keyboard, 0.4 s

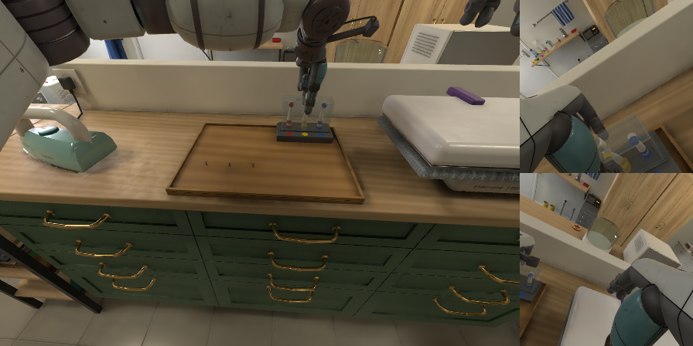R 349 21 383, 0 100 0, 31 0 95, 119, tips 21 -14 152, 30 130 154, 6 130 155. L 134 230 584, 1 100 -1, -4 -1 -100, 26, tips 21 -26 153, 22 -87 155, 9 -56 79. Camera 342, 0 64 76, 100 0 0

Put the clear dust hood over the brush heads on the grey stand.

L> z5 thumb -1 11 1 index -2 -9 1 middle 0 1 1
